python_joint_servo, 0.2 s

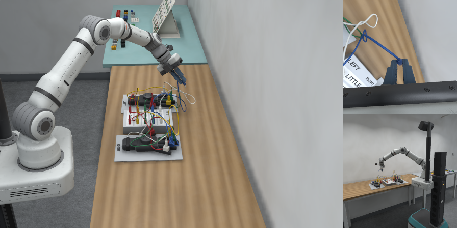R joints -42 48 71 -46 54 7, 684 379 207, 56 -28 -78, 67 -39 63, 11. Torso joints 503. Base. Camera 247 -1302 1051, 19 84 -51, 98 -22 1
arm.servo_j([-0.725, 0.846, 1.239, -0.804, 0.941, 0.122])
arm.gripper.move(0.011)
torso.move(0.503)
base.move(0.000, 0.000, 0.000)

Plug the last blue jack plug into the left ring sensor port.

arm.servo_j([-0.767, 0.825, 1.255, -0.747, 0.835, 0.407])
arm.gripper.move(0.000)
